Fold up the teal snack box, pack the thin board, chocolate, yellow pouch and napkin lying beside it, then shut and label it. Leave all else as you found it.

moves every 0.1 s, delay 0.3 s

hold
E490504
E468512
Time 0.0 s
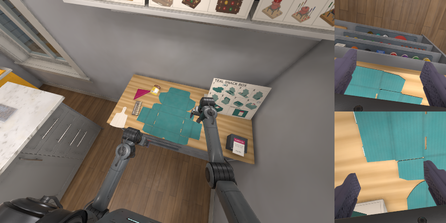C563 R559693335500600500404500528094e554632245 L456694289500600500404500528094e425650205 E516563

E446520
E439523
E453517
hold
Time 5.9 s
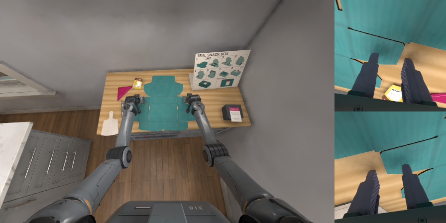C569 R540715364491586550401490499035e556638251 L447715363509586550401511499035e445640249 E500569

L500504500500500500500
hold
R498503499 L501503500
R493503499 L507503500
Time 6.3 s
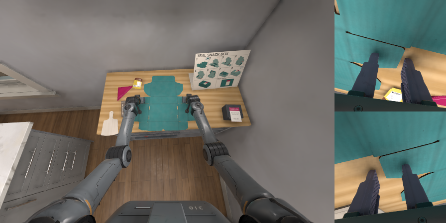C569 R540716364491586550401490499035e556638252 L447716363508586550401510499035e445640249 E500569

R487501499 L513501500
R486495499 L513495500
R492488499 L508488500
R489482499 L512482500
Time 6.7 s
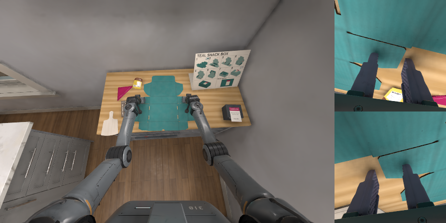C569 R539716364492586550400491500036e556638252 L448716363507586551400509498035e445640249 E500569

R486479499 L515479500
R481479499 L520479500
R477482499 L523482500
R474485498 L527486499
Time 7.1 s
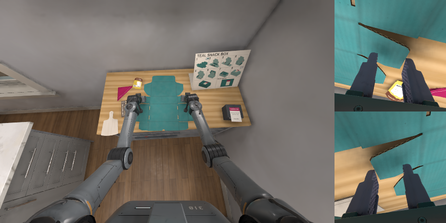C569 R537712364492586550400491500038e555639251 L450712363506586551400509498037e446641248 E500569

R471490498 L529491499
R470496498500499503500 L531496499
R469501498 L532501499500501496500
R470508497500499505500 L532507499499501494500
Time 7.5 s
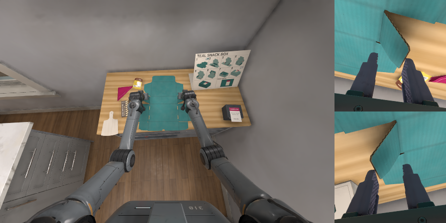C569 R529701364493586550400492500037e553639249 L457701363506586551400508498037e449641246 E500569

R472513497499499507500 L529513499499501493500
R476520498498499508500 L526521499499501492500
R479527498498499509500 L522527499499500491500
R486533497499500509500 L515533499499499490500
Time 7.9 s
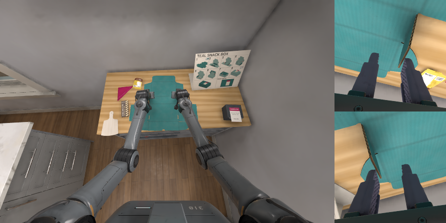C569 R516698364489585551401487499034e548638250 L470698363510586551401512499034e454640246 E500569

R484526499500500510500 L517525500500501490500
R491520500499500507500 L509519500500501493500
R496511499499500504500 L504512500500500496500
R499504499500500502500
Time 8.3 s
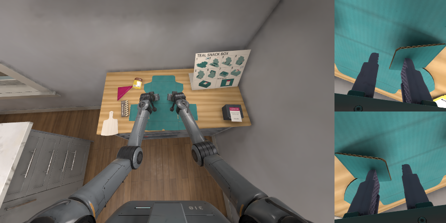C569 R508707364479584549403477499035e542635253 L479707363520585549403523498035e458638249 E500569

R500502499
hold
hold
R508501499 L508502499
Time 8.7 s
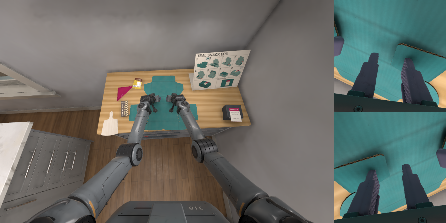C569 R506713364473583549405470499035e542633256 L481713364525583549405530499035e458636252 E500569

R514501499 L514502499
R513502499 L513502498
L507502498
hold
hold
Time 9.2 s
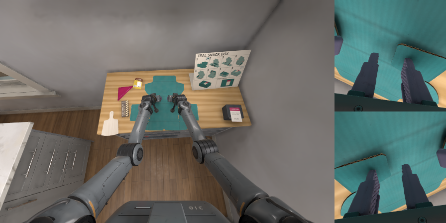C569 R507713364473583549405470499035e543634255 L483713364525583549405530498035e460635252 E500569

R510484501500500495500 L490485500500500505500e493506493
R521468502501500490500 L478469501501500510500e488511488
R529467502502501488500 L470466502501500511500
R535473500501501489500 L464472500500500511500
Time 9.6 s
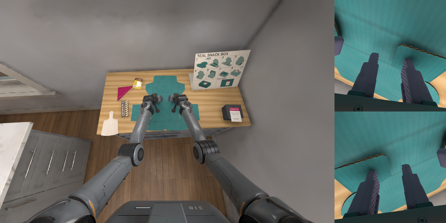C569 R510713364473583549405470499035e544634255 L485713364525583549405530499035e460635252 E500569

R540480494500500493500 L459480494500500508500
R543487487499500496500 L456487486499500504500
R546499481498499498500 L454498480498501502500
R549508480497499499500 L452507479497501500500
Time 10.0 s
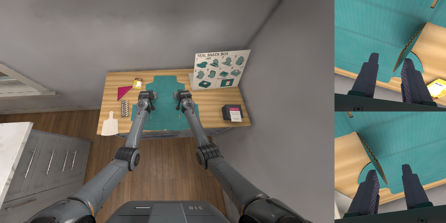C569 R520701364486585550401484499035e549639249 L475701364513585550401516499035e454640247 E500569

R551515482497500500500 L450515480497500500500
R550520484497500500500 L450520482498500500500
R548523485497500500500 L452523483498500500500
R543524486498500500500 L457524486498500500500
